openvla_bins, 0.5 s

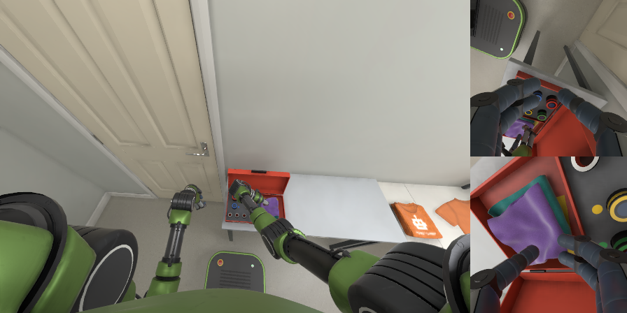R 161 289 967, 40 51 76, -85 -10 51, 21, tips 0 -20 145, 12 19 147, -12 18 147. L -179 236 836, 19 50 84, -30 -79 54, 20, tips 0 19 146, 12 -18 147, -12 -18 147. Base. Camera 1036, 0 -59 -81

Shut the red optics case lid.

137 115 106 120 89 134 43 128 128 128 128 128 128 128 128 128 128 128 128 128 128 128 41 128 128 128 128 128 128 128 128 128 128 128 128
